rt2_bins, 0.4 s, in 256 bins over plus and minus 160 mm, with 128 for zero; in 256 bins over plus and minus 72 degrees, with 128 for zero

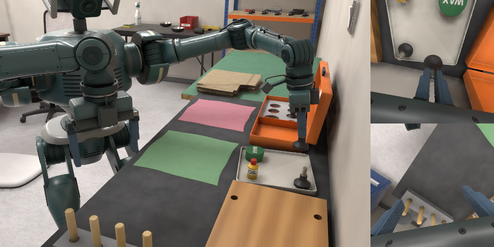R 474 -78 161, 0 0 -100, 0 100 0, 110. L 547 430 122, 16 13 -98, -63 77 0, 10. Base. Camera 1051 -230 494, -78 46 -42, 50 86 1

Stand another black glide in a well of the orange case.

0 128 128 128 128 128 128 0 71 171 133 128 128 128 237 128 128 128
